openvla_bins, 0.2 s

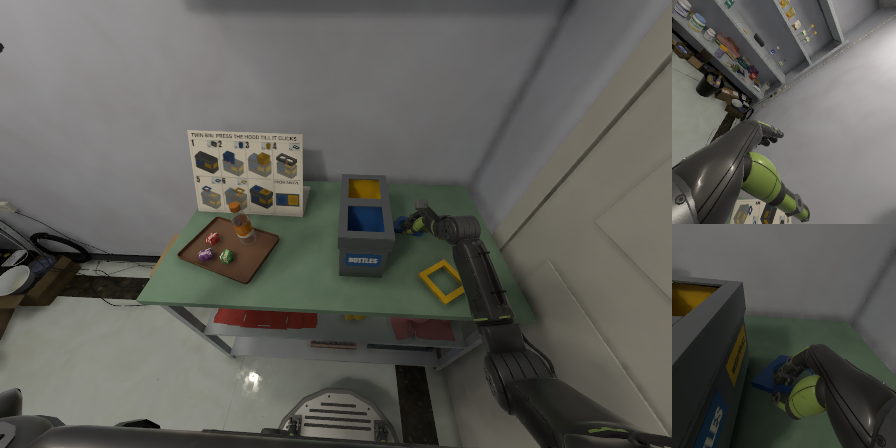R 230 16 748, -45 43 78, 39 -69 61, 8, tips 17 35 124, 23 57 125, 6 59 125, -10 42 57, -22 41 51. L -478 -200 283, -12 -70 70, 97 -25 -8, 96, tips 15 12 123, 21 -106 124, 4 -106 125, -13 -107 122, -28 -104 102. Base. Head 3 47. Camera 643, 0 -68 -73

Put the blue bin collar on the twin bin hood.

130 121 110 132 121 124 0 128 128 128 128 128 128 128 128 128 128 128 128 128 128 128 128 128 128 128 128 128 255 128 128 128 128 128 128 128 128 128 128 128 128 128 128 128 128 128 128 128 128
